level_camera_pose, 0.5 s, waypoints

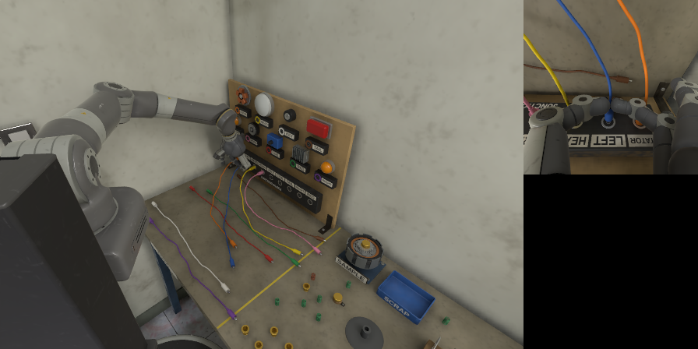R -99 714 1078, 18 96 21, -67 -4 74, 0, tips 0 -13 157, 30 98 175, 0 10 160, -30 97 175. Base. Camera 798, 0 58 82, 100 0 0
R475679519518596521433496574000t500500500i500500500m500500500r500500500 B500500500

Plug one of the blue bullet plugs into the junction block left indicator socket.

R477677520524594526433497574000t500506497i500497501m500490494r500498501
